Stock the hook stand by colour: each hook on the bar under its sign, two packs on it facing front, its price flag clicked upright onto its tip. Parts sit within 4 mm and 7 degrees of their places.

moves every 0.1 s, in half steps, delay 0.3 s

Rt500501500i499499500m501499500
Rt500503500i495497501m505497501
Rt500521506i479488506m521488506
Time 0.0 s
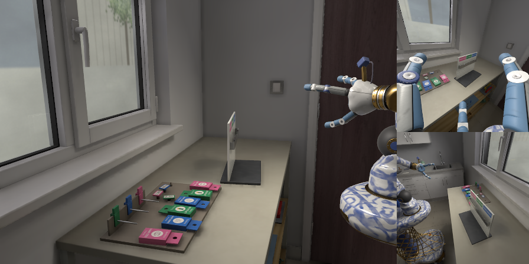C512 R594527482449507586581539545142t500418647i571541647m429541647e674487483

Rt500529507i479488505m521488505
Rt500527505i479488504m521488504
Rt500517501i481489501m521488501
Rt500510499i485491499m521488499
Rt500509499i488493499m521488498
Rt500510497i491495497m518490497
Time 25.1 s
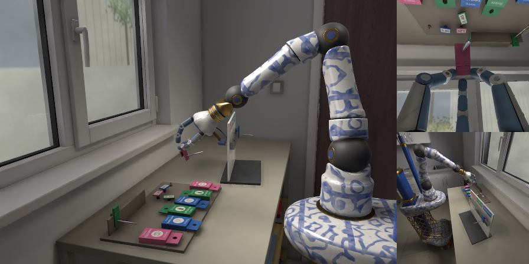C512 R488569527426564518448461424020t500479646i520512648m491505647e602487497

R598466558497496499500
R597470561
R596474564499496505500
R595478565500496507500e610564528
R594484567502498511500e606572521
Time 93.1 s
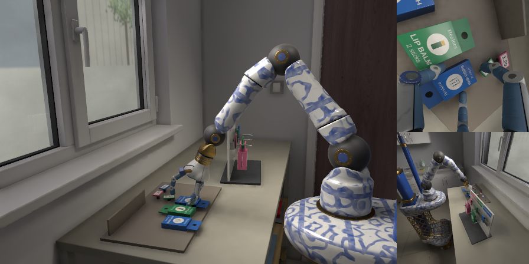C512 R488618519458591508470478593075t500454647i540523647m461523646e568501505

hold
Rt500506500m507496500
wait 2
Rt500503499
Rt500504499m504497500
Rt500505499m506495500
Rt500506499m507494500
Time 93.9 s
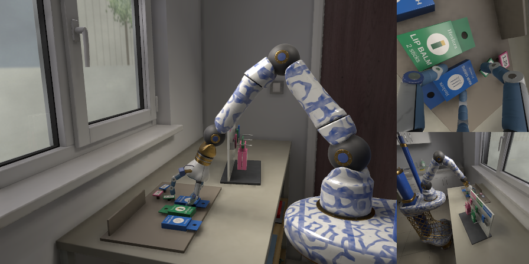C512 R489618519458591508470478593069t500459647i540523647m466520646e568501505

Rt500506499m507492499
Rt500507499m506491498
Rm505490497
hold
hold
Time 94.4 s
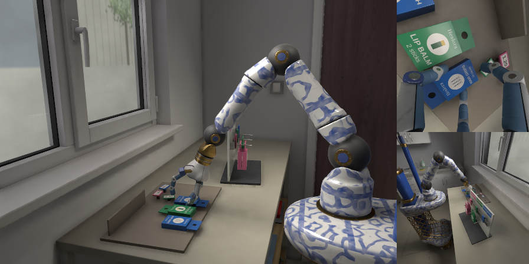C512 R489618519458591508470478593066t500460647i540523647m468520648e568501505

hold
hold
hold
R500498500
hold
hold
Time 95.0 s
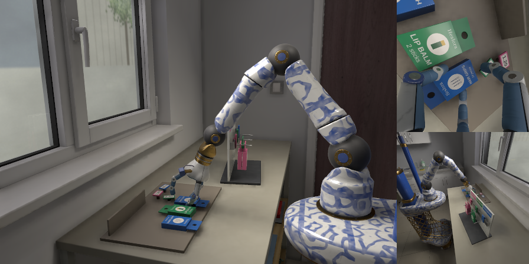C512 R489618519458591508470478593066t500460647i540523647m467519647e568501505

hold
R505480497497502499500
R514460496492506498500
R533450492484516496500
R548454490475522494500
R559460493472526491500
R564464502472528491500
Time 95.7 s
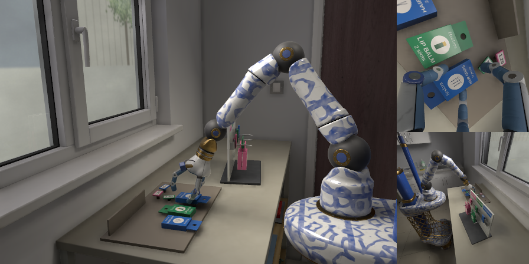C512 R491613518459591506473482595066t500460647i540523647m467519647e572499505

R567470511472530491500
R569472517473530490500
R568476525473530490500e555490507
R569480529474530492500
R569484533474532492500
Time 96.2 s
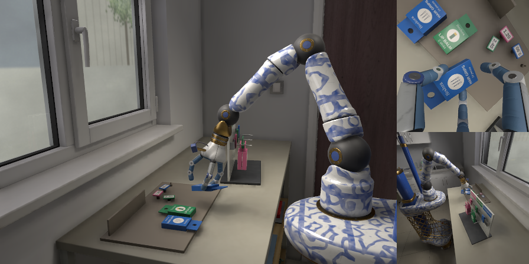C512 R506603518465593493497506600066t500460647i540523647m467519647e588493507

R568486536474532492500
R567488539477532493500
R567490542477534493500
R567490542480534493500
R564492545480534493500
